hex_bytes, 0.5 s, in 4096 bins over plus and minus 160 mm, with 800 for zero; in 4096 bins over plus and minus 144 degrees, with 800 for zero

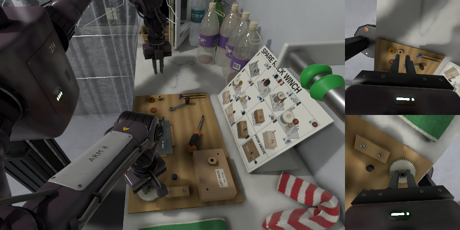R -74 590 252, 0 100 0, -77 -1 -64, 21. L -62 471 728, 0 100 0, 96 0 26, 16. Base. Camera 626, 0 72 69, 100 0 0

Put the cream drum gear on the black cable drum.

68F6C14958037FF829FFF7FB7FE7FE800800800DAB800800800
